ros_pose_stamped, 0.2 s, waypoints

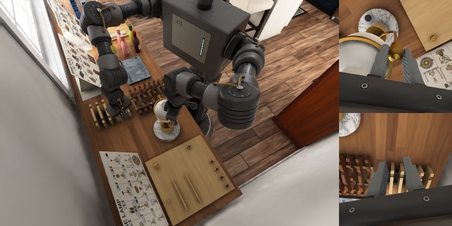R 560 -51 273, 0 0 -100, 100 -3 0, 27. L 406 157 301, 0 0 -100, 91 42 0, 24. Base. Camera 720 412 1079, -36 -33 -87, -68 74 0
right_pose: {position: {x: 0.5599, y: -0.0510, z: 0.2727}, orientation: {x: 0.717, y: 0.697, z: 0.000, w: 0.001}}
right_gripper: {position: 0.0275}
left_pose: {position: {x: 0.4060, y: 0.1570, z: 0.3006}, orientation: {x: -0.540, y: -0.842, z: 0.000, w: 0.000}}
left_gripper: {position: 0.0239}
base: {forward: 0.0000, left: 0.0000, turn_left: 0.000}

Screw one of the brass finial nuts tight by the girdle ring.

right_pose: {position: {x: 0.5598, y: -0.0510, z: 0.2728}, orientation: {x: 0.717, y: 0.697, z: 0.000, w: 0.001}}
left_pose: {position: {x: 0.4063, y: 0.1571, z: 0.2980}, orientation: {x: -0.540, y: -0.842, z: 0.000, w: 0.000}}
left_gripper: {position: 0.0005}
base: {forward: -0.0002, left: 0.0000, turn_left: 0.000}
